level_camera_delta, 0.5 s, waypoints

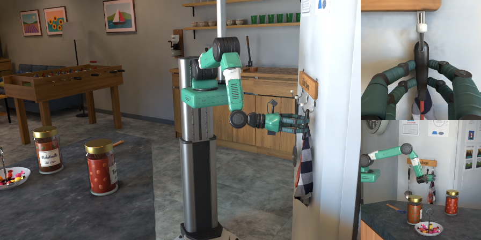R 458 392 1285, 98 7 -17, -17 -2 -99, 18, tips 19 -15 146, 18 19 146, -18 17 146, -18 -15 146. Camera 484, -1 26 96, 100 5 0

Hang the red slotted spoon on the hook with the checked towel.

R502501500500500500606t499446502i500552502m500553502r500444502
